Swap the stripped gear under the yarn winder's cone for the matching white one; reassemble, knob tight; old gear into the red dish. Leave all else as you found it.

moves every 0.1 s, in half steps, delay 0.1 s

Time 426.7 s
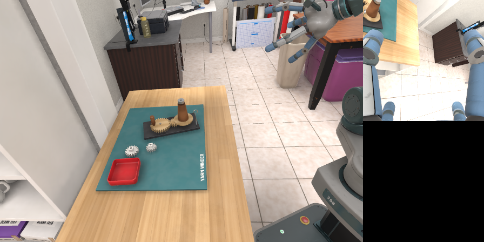C539 R580566434439553559564488576160t500407658i593500658m500593658r407500658e632558337

hold
B502500495
B509500483
B517500467
B524499452
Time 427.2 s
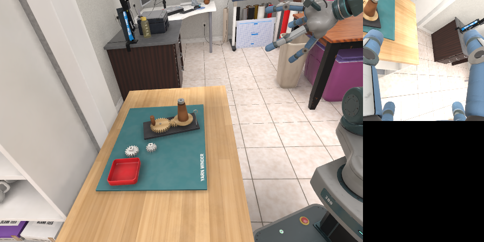C539 R581566436442553562568489573160t500407658i593500658m500593658r407500658e628558336

R500500500 B529498441
R502500501 B533498435
B534498434
B534498435
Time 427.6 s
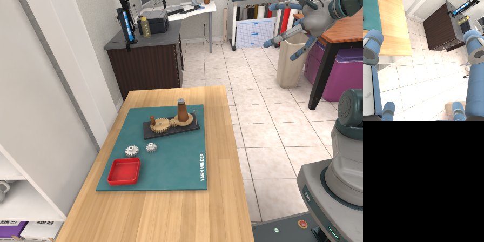C539 R585566441454553571579488560160t500407658i593500658m500593658r407500658e617558335

B531498441
B525499452
B518499465
R502500501 B511499479
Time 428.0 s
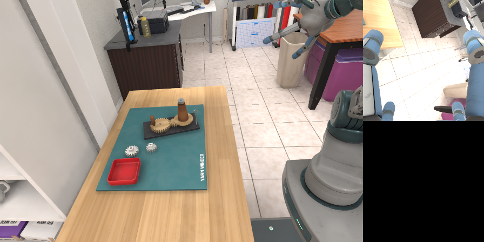C539 R590566445466553578588488546160t500407658i593500658m500593658r407500658e602558336

hold
R500500500
hold
hold
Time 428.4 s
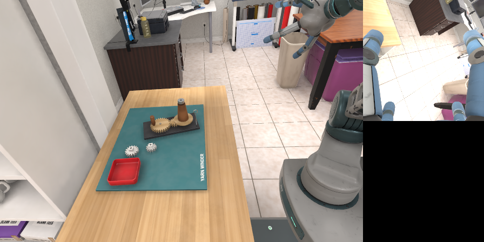C539 R591566446468553579589489544160t500407658i593500658m500593658r407500658e599558336

hold
hold
B500500500
R498500501
R493500504500500502500
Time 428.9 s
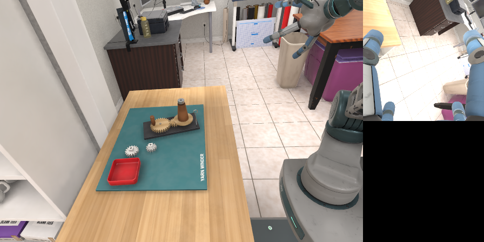C539 R590566446468553579589488544160t500407658i593500658m500593658r407500658e599558336

R484502508497500505500
R472502514494502509500
R460504519493502513500
R449506523490502514500
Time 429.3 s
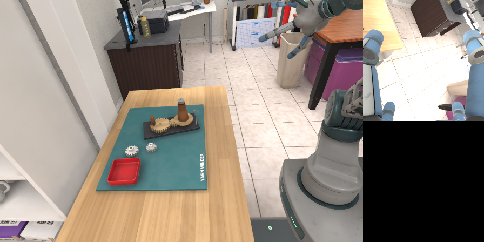C539 R585567449465554577590496543160t500407658i593500658m500593658r407500658e598557339

R439508524488502516500
R426510523488502518500e500490518
R417512519485502519500e500490518
R406516512483502521500e493490521
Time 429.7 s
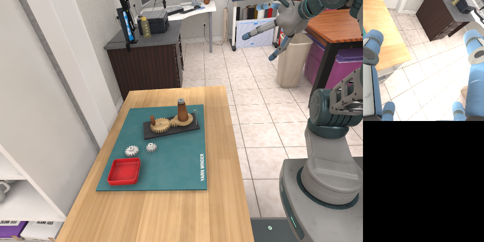C539 R570569453460557572590512542160t500407658i593500658m500593658r407500658e598555343

R397518508481504520500e487490521
R391522500477504517500
R387524491478504515500
R385526481478506515500
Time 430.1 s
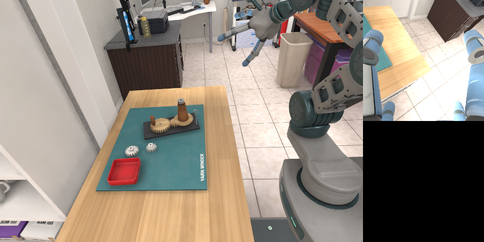C539 R550573454454562564589528536160t500407658i593500658m500593658r407500658e596553347

R384528470476506513500
R389528459477504511500
R396528452477504509500
R403528448478506507500
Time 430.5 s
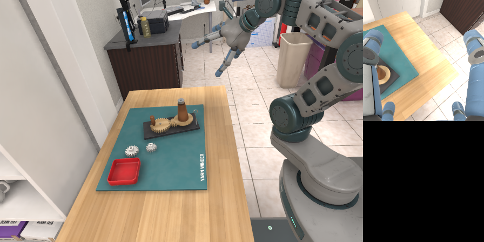C539 R523580446451569553587543525160t500407658i593500658m500593658r407500658e589550349

R413528444480506506500
R423526442483504504500
R435522445485504503500
R446520450487504501500e478494490
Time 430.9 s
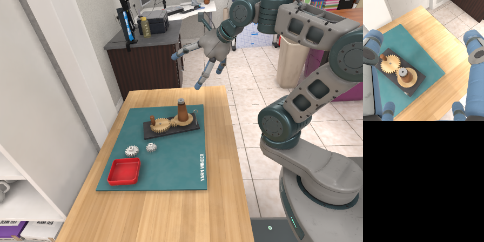C539 R506586434450574546586548515160t500407658i593500658m500593658r407500658e584548349

R457516457490502500500e480496489
R469512466494502501500
R481508477496502501500
R489504487
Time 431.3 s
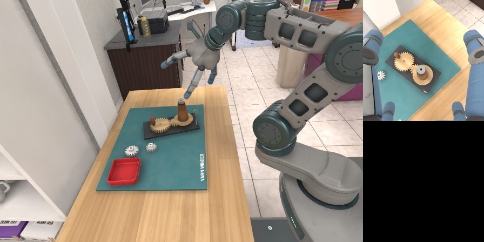C539 R499589426451576543586549511160t500407658i593500658m500593658r407500658e581548347

R495502495498500500500
R500500500
hold
hold
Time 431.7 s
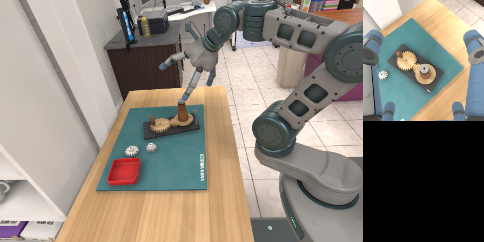C539 R498589425451577542586549510160t500407658i593500658m500593658r407500658e581547347

R495498503490504489500t500508500i492500500m500492500r508500500
R490500508480508481500t500512500i488500500m500488500r512500500
R483514512477508478500t500511500
R482526514477508478500t500511499i490500499m500490499r510500499
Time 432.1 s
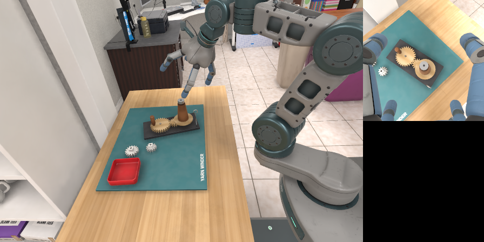C539 R497590427462586534592540501147t500418658i583500658m500583658r417500658e573543354

R482532514478508478500t500511500i489500500m500489500r511500500
R482534514480508481500t500511500i489500500m500489500r511500500
R483534512481508483500t500512500i488500500m500488500r512500500
R485534511483506484500t500512500i489500500m500489500r511500500
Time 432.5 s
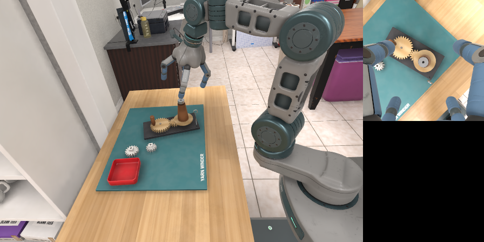C539 R493597429477595522596526490122t500431658i571500658m500571658r429500658e561541365

R485536511485506484500t500511500i489500500m500489500r511500500
R485536511485506486500t500512500i489500500m500489500r511500500
R487536511483506486500t500512500i489500500m500489500r511500500
R489536512483506484500t500512500i488500500m500488500r512500500
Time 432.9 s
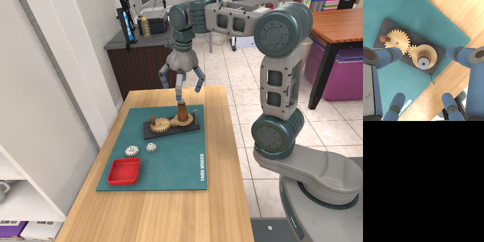C539 R491605431489599511598513484094t500445658i559500658m500559658r441500658e551542375

R489536510483508484500t500512500i488500500m500488500r512500500
R490532506483506484500t500512500i488500500m500488500r512500500
R497518503490504489500t500513500i488500500m500488500r512500500
R500506502497502497500t500513500i487500500m500487500r513500500
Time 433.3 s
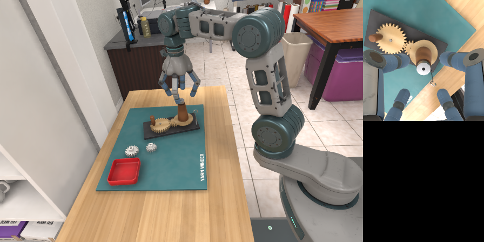C539 R489612433500600500598500479066t500460658i545500658m500545658r455500658e542546383

Rt500511500i487500500m500487500r513500500
Rt500506500i487500500m500487500r513500500
Rt500504498i494500498m500494498r506500498
Rt500514494i480500492m500480492r520500492
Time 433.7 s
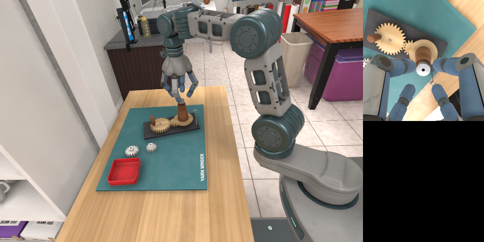C539 R489612433500600500598500478043t500470658i532500658m500532658r468500658e542546383

R500502500t500505498i492500497m500492497r508500497
R500518500500504500500t500511496i482500493m500482493r518500493
R498534500500508500500t500497504i504500504m500504504r496500504
R498536500500508500500t500498503i498500504m500498504r502500504
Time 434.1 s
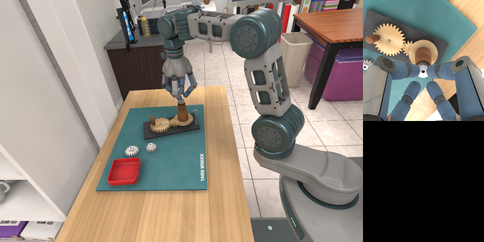C539 R489615432500600500597500476017t500481654i517500652m500517652r483500652e542546383

R500528500t500497504i505500505m500505505r495500505
R500516500t500503501i500500502m500500502r500500502
R500508500t500504500i503500500m500503500r498500500
Rt500510495i483500492m500483492r517500492
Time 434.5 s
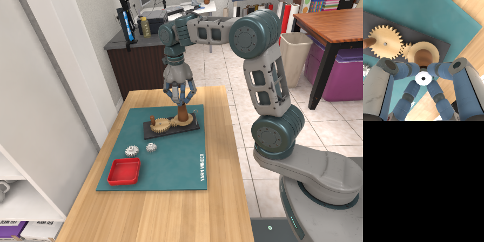C539 R489619433500600500597500474024t500479658i522500658m500522657r479500657e541546383

Rt500518489i469500481m500469481r530500482
Rt500522485i464500476m500463475r535500476
Rt500522486i464500476r535500476
hold
Rt500524485i461500472m500461471r538500472
R500496500t500525484i460500470m500460469r539500470
hold
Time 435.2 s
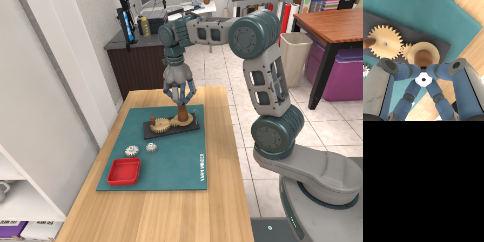C539 R489619433500600500597500474019t500481655i519500656m500519656r481500656e541546383

hold
R500498500500494500500
R500502500500482500500
R500502500500446502500
R500502500500416502500
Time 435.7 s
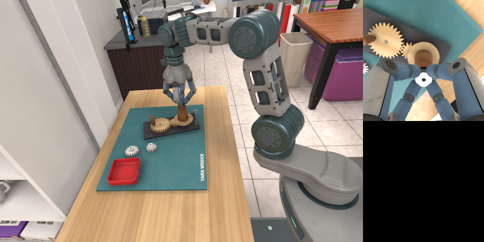C539 R489619433500600500600500492019t500481655i519500656m500519656r482500656e542546384

R500502500500436500500
R500502500500474500500
hold
hold
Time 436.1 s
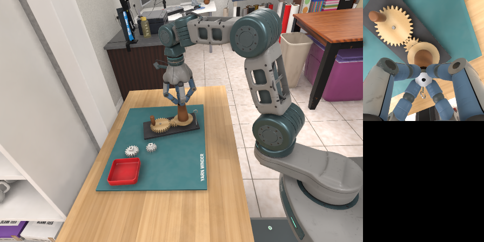C539 R489619433500600500598500521019t500481655i519500656m500519656r482500656e542546384

R500498500500484500500t500523486i462501473m500463473r537501473
R500496500500462500500t500519489i467501478m500467478r532501478
R500496500500432500500t500516492i471501482m500471482r528501483
R500496500500406500500t500514493i473501484m500474484r526501485
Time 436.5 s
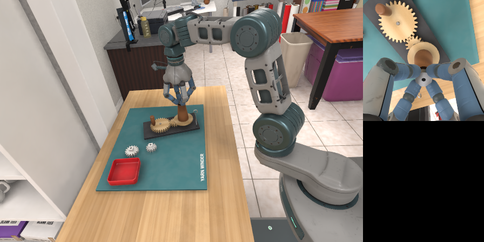C539 R489619433500600500588500547019t500481656i520500656m500519656r481500656e543546385

R500496500500392502500t500513494i475501486m500476486r524501486e514498518
R500496500500390502500t500512494i477501487m500477487r522501487
R500498500500388500500t500511495i478501488m500478488r522501488
R500498500500388500500i479501488m500479488r521501488
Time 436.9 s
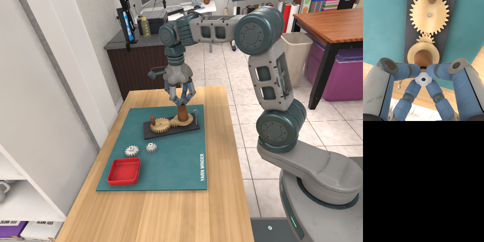C539 R489619433500600500528500596020t500480656i520500656m500519656r481500656e545546388

R500498500498390500500t500510495i479501489m500479489r520501489
R500498500500390500500i480501489m500480489r520501489
R500498500500390500500i480501489r519501489
R500498500500388500500i480501489r519501489
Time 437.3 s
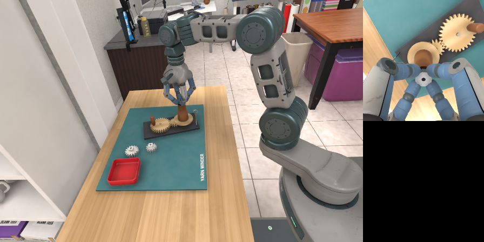C539 R489619433500600500449500586020t500480656i520500656m500519656r481500656e547546390

R500498500500388500500i480501489r519501489e510504517
R500498500500390500500i480501490r519501490
R500498500500390500500i480501490r519501490
R500498498500390500500i480501489r519501490
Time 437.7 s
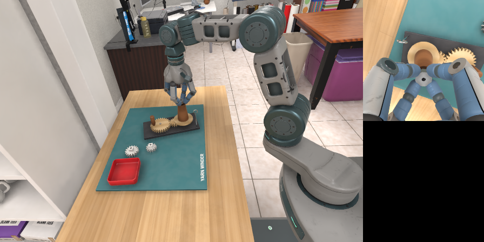C539 R489619433500600500402500521020t500480656i520500657m500519656r481500656e549547393

R500498498500390500500t500509495i480501489r519501490
R500498500500390498500t500509496i480502490r519502490
R500498500500388498500i480502490r519502490
R500498500500388500500i480502490r519502490
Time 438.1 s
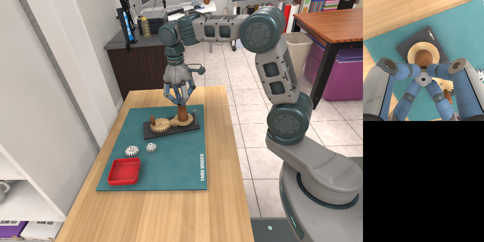C539 R489619433500600500418500443020t500480656i520500657m500519656r481500656e550547395

R502498500500390500500i480502489r519502490
R502498500500390500500i480502489r519502490
R500498500500390500500i480502489r519502490
R502498500500390500500i480502489r519502490e510506511
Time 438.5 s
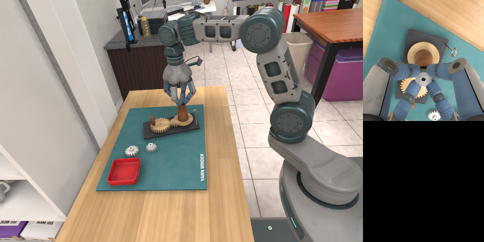C539 R489619433500600500485500401020t500480656i520500657m500519656r481500656e551548396

R502498500500388502500i480502489r519502490
R502498500500396502500t500507497i485501493m500485493r514501493
R500498500500434500500t500502499i495500498m500495498r505500498
Rt500499500i501500500m500501500r499500500
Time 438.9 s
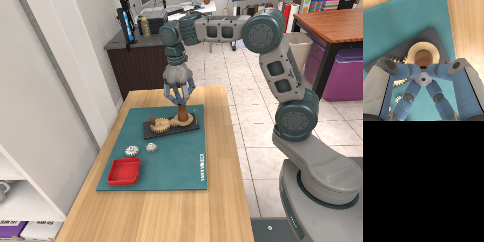C539 R489619433500600500548500412021t500480656i520500657m500520656r481500656e552549398

R500500500500496500500t500497500i503500500m500503500r497500500
R500500500500508500500t500496500i504500500m500504500r496500500
R502500500500546500500
R500500500500588500500
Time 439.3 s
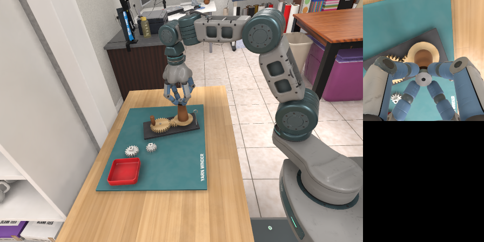C539 R489619433500600500547500412028t500476656i523500657m500523657r477500657e552549398

R500500498500608500500t500499500i502500500m500502500r498500500
R500500500500612500500t500499500i502500500m500502500r498500500
R500500500500612500500t500498500m500502500r498500500
R498500500500610500500t500498501r498500501e497498495
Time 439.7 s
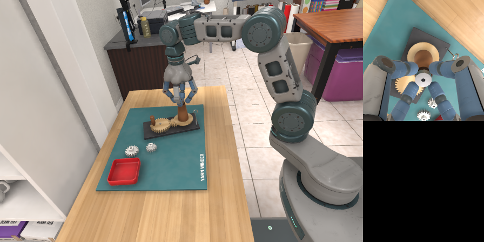C539 R489619433500600500471500404032t500475657i526500657m500525657r475500657e551548396

R500500500500610500500m500502501
R500500500500612500500i501500501
R500500500500612500500i501500500r499500500
R500500498500612498500
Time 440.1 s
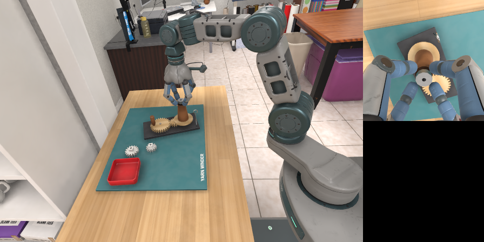C539 R489619433500600500406500465036t500473657i527500658m500527658r473500658e550547394

R500498500500612500500
R500500500500610500500
R500500500500610500500
R500500500500612500500e495500495
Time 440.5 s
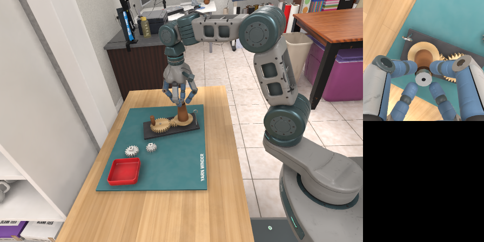C539 R489619433500600500411500545036t500473657i527500657m500527658r473500657e548546392

R500500500500612500500
R500500500500610500500
R498498500500610500500
R500500498500612500500
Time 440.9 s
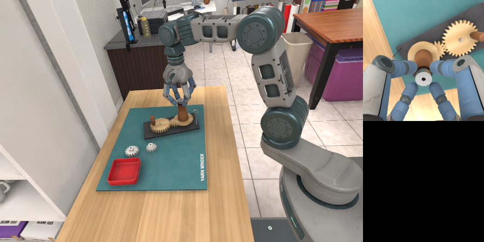C539 R489619433500600500472500596036t500473657i527500657m500527658r473500657e547546390

R502500500500612500500
R500500500500612500500
R498500500500610500500
R500500500500610500500
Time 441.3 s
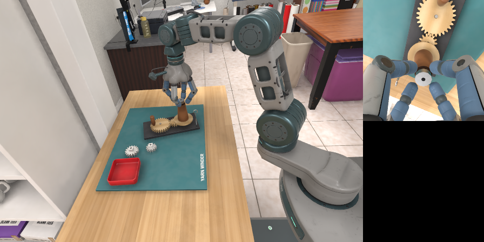C539 R489619433500600500552500586036t500473657i527500657m500527658r473500657e544546387

R500500500502612500500e496498491
R500500498502612500500
R502498500500612500500
R500498500500606500500t500505500i496500500m500494500r505500500
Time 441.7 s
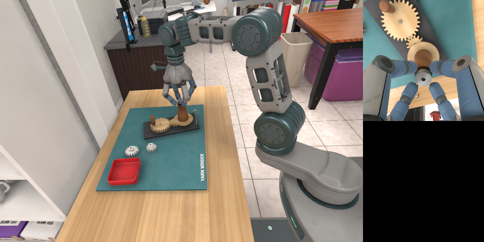C539 R489619433500600500598500520036t500473657i527500657m500527658r473500657e543546385

R498498500500582500500
R500498500500554500500t500505500i496500500m500494500r505500500
R500498500500526500500t500505500i496500500m500495499r505500500
Ri496500500m500497500r504500500
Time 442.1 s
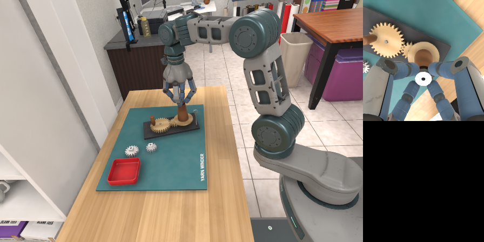C539 R489619433500600500597500476024t500478658i523500657m500522658r478500658e541546384

Rt500501500i498500501m500499500r501500500
Rt500505497i494500497m500491496r508500496
Rt500510494i486500493m500482491r515500492
Rt500509495i488500493m500485492r513500493
R500500500m500485493r513500494
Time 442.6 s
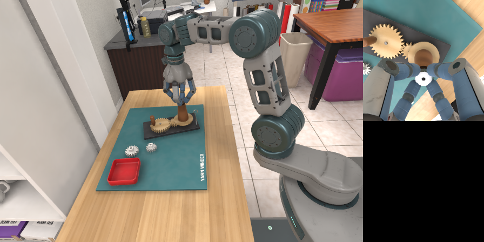C539 R489619433500600500597500477021t500480657i520500657m500520657r480500657e541546384

R500500498i489500494m500485493r513500494
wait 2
R500500500500454500500
R500500500500408500500
R500500500500388500500t500509496i488500494m500484492r514500493
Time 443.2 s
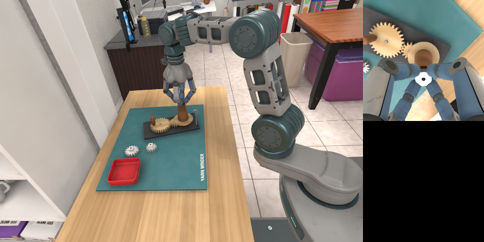C539 R489619433500600500600500499021t500480657i520500656m500520657r480500657e542546384

R500500500500386500500t500511495i486500493m500482491r516500492
R500500500500386500500t500512495i484500492m500480490r518500491
R500500500500386500500t500512494i483500491m500479489r519500490e517500516
R500500500500386502500
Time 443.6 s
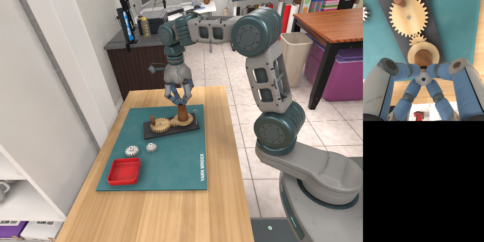C539 R489619433501600500568500573020t500481657i520500656m500520657r480500657e544546387

R500500500500386502500
R500500500500388500500
R500500500500388500500
R500500500500386500500
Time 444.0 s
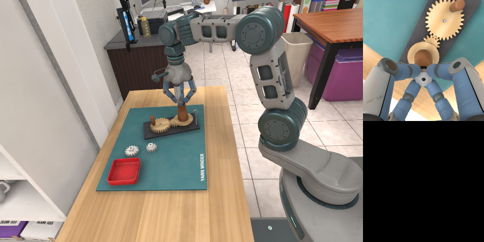C539 R489619433500600500491500600020t500480656i520500656m500520657r481500657e547546389

R500500500500386500500
R500500500500386500500
R500500500498386500500
R500500500500386500500
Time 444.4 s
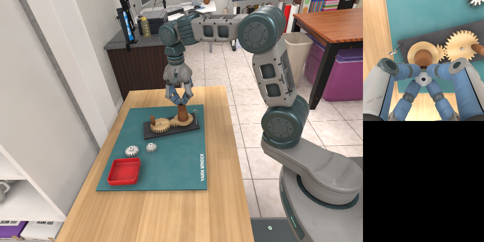C539 R489619433500600500420499560020t500480656i520500656m500520657r481500657e548546392

R500500498500388500500
R500500498500388500500
R500502500500386498500e506508516
R500500498500386498500
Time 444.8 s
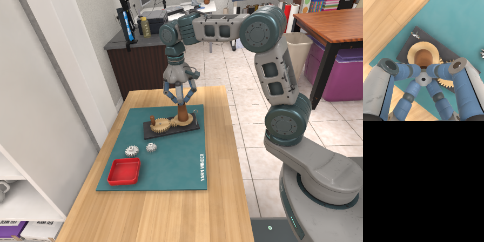C539 R489619433500600500402500481020t500480656i520500656m500519657r481500657e550547394

R500500500500386500500
R500502500500386500500
R500502498500388500500
R500502500500388500500
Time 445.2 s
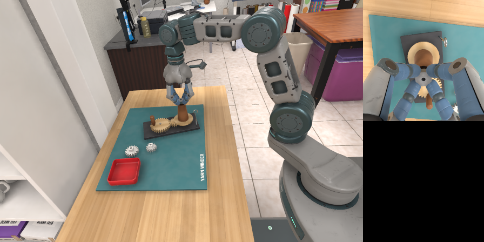C539 R489619433500600500449500414020t500480656i520500656m500519657r481500657e551548396

R500500500500386500500
R500500500500386500500
R500502500500394500500t500509496i487500494m500484492r514500493
R500502500500432500500t500503499i496500498m500494498r505500498
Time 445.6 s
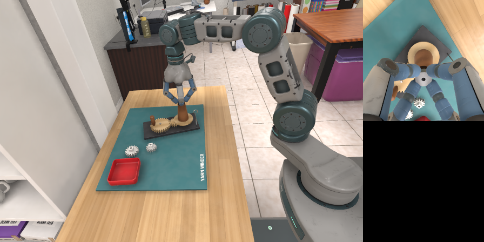C539 R489619433500600500529500404020t500480656i520500656m500519657r481500657e552549397

R500502500500474500500t500499500i501500500m500501500r499500500
Rt500497500i503500500m500503500r497500500
R500502500500510500500t500495500i505500500m500505500r495500500
R500502500500548500500i504500500
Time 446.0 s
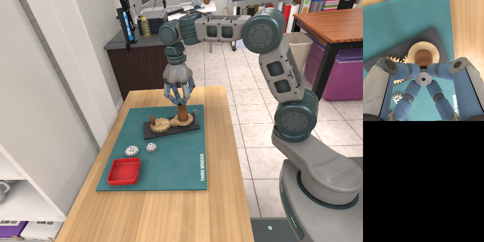C539 R489619433500600500547500412025t500478657i522500656m500522657r478500657e552549397

R500500500500588500500i502500500m500504500
R500498500500608500500t500498500i501500500r498500500e499498496
R500500498500612500500i501500501m500502500r498500501
R500500500500612500500i502500501m500502500
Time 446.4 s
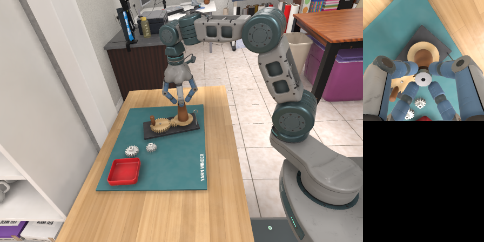C539 R489619433500600500486500401033t500474657i525500656m500526657r475500657e552548396

R498498500500610498500t500499501
R498500500500610498500r499500500
R500500500500612500500
R502500500500612500500e499496496
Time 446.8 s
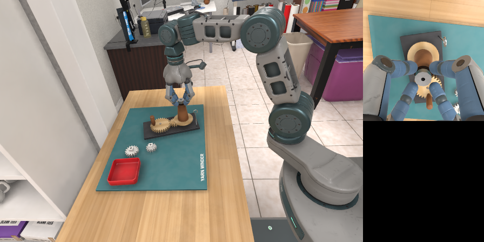C539 R489619432500600500424500435036t500473658i527500657m500527658r473500658e550548395

R500500500500612500500
R500500500500612500500
R500500500500612500500
R500500500500610500500
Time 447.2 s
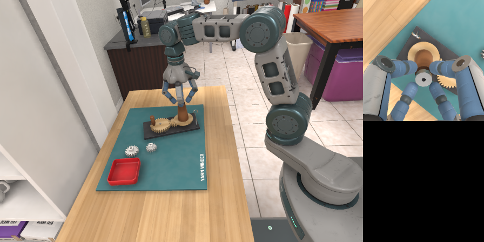C539 R489619433500600500401500512036t500473658i527500657m500528658r473500657e549547393

R500500500500610500500
R500500500500612500500
R500500500500612500500
R500500500500610500500e496498493
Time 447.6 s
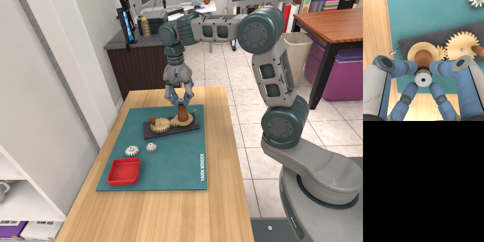C539 R489619433500600500450500586036t500473658i527500657m500528658r473500657e547546390

R500500500500610500500
R500500500500612500500
R500500498500612500500
R500500498500612500500
